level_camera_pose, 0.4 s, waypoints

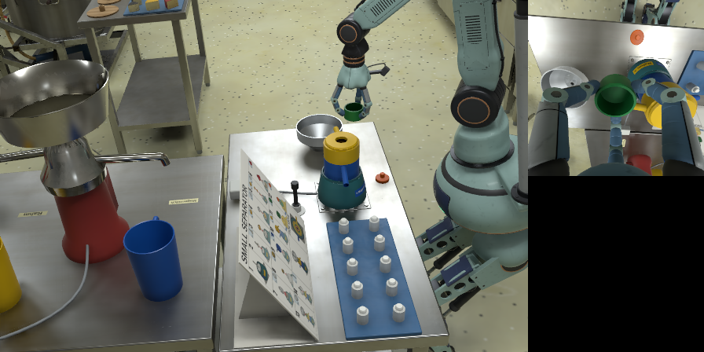R 191 843 1488, 0 100 1, -42 1 -91, 50, tips 0 -34 146, 29 16 146, -28 16 146. Base. Camera 1063, -5 58 81, 100 9 0
R548711622500600501458501409050t500500500i500500500m500500500 B500500500

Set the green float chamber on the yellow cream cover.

R539701602500600500453500412036t500515495i480489492m521488492
